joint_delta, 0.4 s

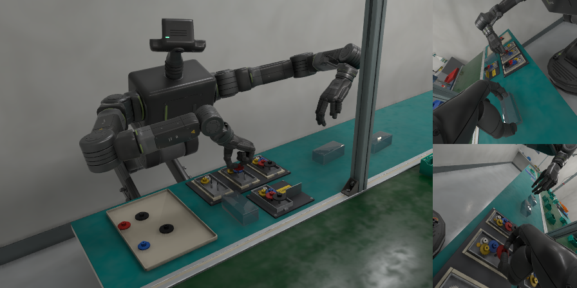R joints 110 31 -82 105 103 -62 -17, 481 17 45, 0 0 -100, 0 100 0, 0, tips 18 36 106, 18 56 108, 6 45 62, -10 42 56, -22 42 51. L joints 127 73 -90 86 128 -91 -62, 502 380 121, 0 0 -100, -17 99 0, 59, tips 15 -10 125, 24 -84 125, 6 -84 125, -10 -40 66, -21 -39 60. Torso joints 90. Base. Camera 1400 -604 661, -78 46 -43, 54 84 -7

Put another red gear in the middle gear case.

R494502500500501502497499t501504498i501495497m500500500r499500501l501499501 L500500500500500500500501t500500500i500501500m500500500r500500500l500500500 B500500500
